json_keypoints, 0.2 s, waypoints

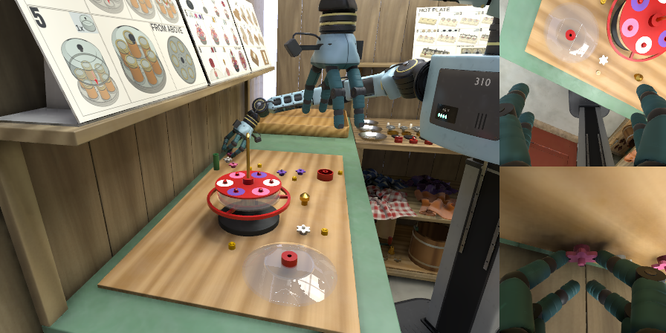R 595 -589 38, 66 11 -74, -17 99 0, 27, tips 19 -23 130, 19 21 131, -19 12 127, -19 -11 128. L 517 77 316, 0 0 -100, 0 -100 0, 112, tips 19 66 131, 19 -66 131, -19 -66 131, -19 66 131. Base. Camera 795 584 427, -22 -91 -36, -97 24 -1
{"right": {"points": [515.8, -602.5, 126.8, 599.1, -611.9, 37.8, 591.2, -565.8, 37.8], "thumb": [18.7, -22.5, 130.4], "index": [18.6, 20.6, 130.6], "middle": [-18.6, 11.6, 127.5], "ring": [-18.6, -11.1, 127.6]}, "left": {"points": [516.9, 76.5, 435.8, 516.7, 10.8, 315.7, 516.6, 142.5, 315.9], "thumb": [18.6, 66.1, 131.0], "index": [18.6, -66.1, 131.0], "middle": [-18.6, -66.1, 131.0], "ring": [-18.6, 66.1, 131.0]}, "base": [0.0, 0.0, 0.000]}

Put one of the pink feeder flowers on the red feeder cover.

{"right": {"points": [515.5, -602.3, 136.0, 597.6, -604.5, 47.0, 592.2, -573.0, 47.0], "thumb": [18.7, -12.6, 128.5], "index": [18.6, 9.2, 127.0], "middle": [-18.6, 8.1, 126.8], "ring": [-18.6, -7.7, 126.8]}, "left": {"points": [516.9, 76.7, 435.8, 516.8, 11.0, 315.7, 516.7, 142.7, 315.8]}}
